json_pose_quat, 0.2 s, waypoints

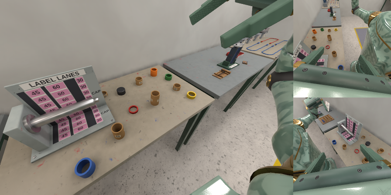R 347 -230 414, 28 76 -58, 95 -28 10, 110. L 330 171 366, 11 -85 -52, -98 0 -21, 110. Base. Camera 181 -32 449, 67 -29 -69, -40 -92 0
{"right": {"position": [0.347, -0.230, 0.414], "rotation": [0.236, -0.698, -0.552, -0.390], "gripper": 0.110}, "left": {"position": [0.330, 0.171, 0.366], "rotation": [0.276, 0.577, -0.653, 0.406], "gripper": 0.110}, "base": [0.000, 0.000, 0.000]}

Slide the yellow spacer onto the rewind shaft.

{"right": {"position": [0.347, -0.231, 0.414], "rotation": [0.236, -0.698, -0.552, -0.391]}, "left": {"position": [0.329, 0.170, 0.366], "rotation": [0.275, 0.577, -0.653, 0.406]}, "base": [0.013, 0.018, -0.041]}
